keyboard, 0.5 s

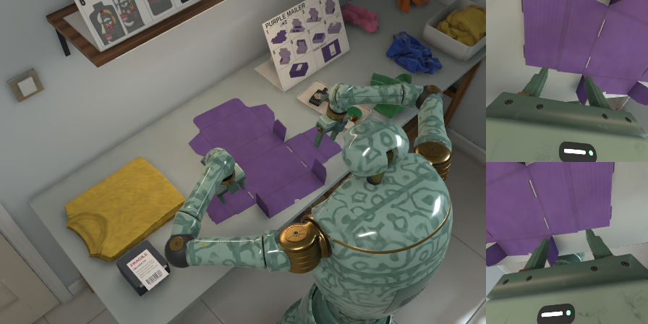R 302 1327 1093, -16 98 -12, 81 20 55, 70. L -33 1328 863, 16 98 12, 81 -20 56, 70. Base. Camera 1422, 0 80 60, 100 0 0

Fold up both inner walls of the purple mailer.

R> d11 f18 w62 i4 l6 L> a62 f18 w12 k4 j6
